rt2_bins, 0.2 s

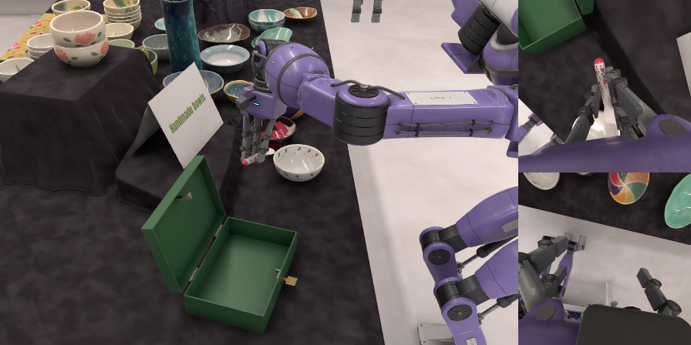R 400 -368 355, 0 0 -100, 0 -100 0, 128. L 683 1 131, 14 22 -96, 87 -48 2, 18. Camera 644 1100 890, 2 -80 -60, -100 -3 0

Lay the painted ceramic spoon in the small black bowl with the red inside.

0 128 128 128 128 128 128 0 124 91 129 135 126 122 239
